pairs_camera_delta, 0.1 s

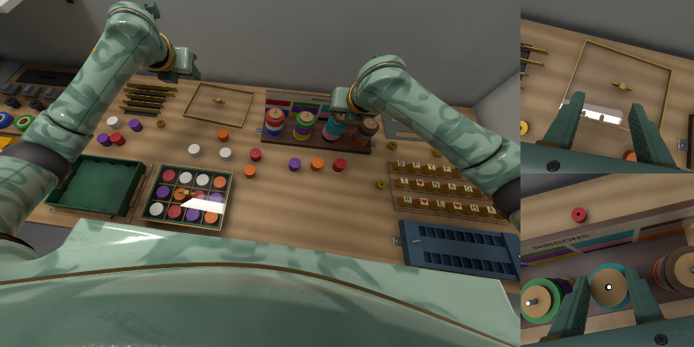R 228 -171 573, 6 -6 100, 99 13 -5, 37. L -199 -270 559, 9 -16 98, 99 13 -7, 47. Base. Camera 568, 0 -43 -90

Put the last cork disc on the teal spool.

R: position x=+0 y=+5 z=+9 rotation rx=+0.0 ry=+0.0 rz=+0.0 grip=-6 | L: position x=+0 y=+0 z=+0 | base forward=+0 left=+0 turn_left=+0.0
